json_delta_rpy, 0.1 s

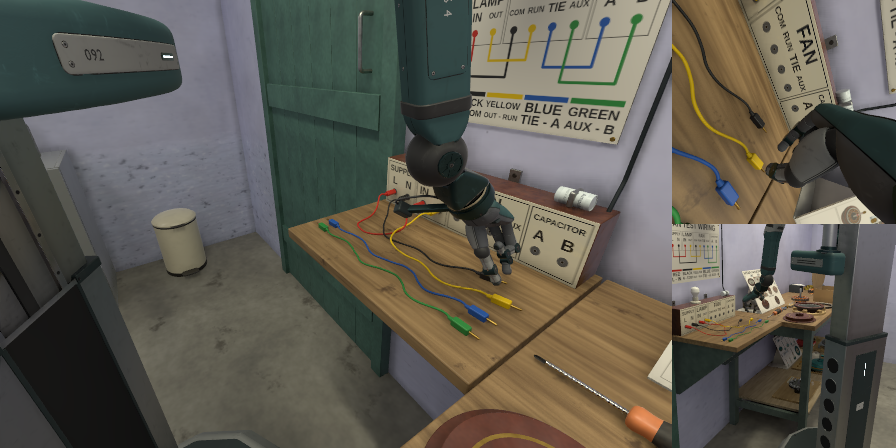R 610 92 60, 26 -33 -91, 77 64 -1, 11, tips 16 28 124, 15 66 125, 6 43 74. Base. Camera 339 -325 368, 2 89 -45, 100 -3 -2

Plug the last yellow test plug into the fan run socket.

{"arm": {"position": {"x": 0.0, "y": -0.4, "z": -0.9}, "grip": 0.11}}
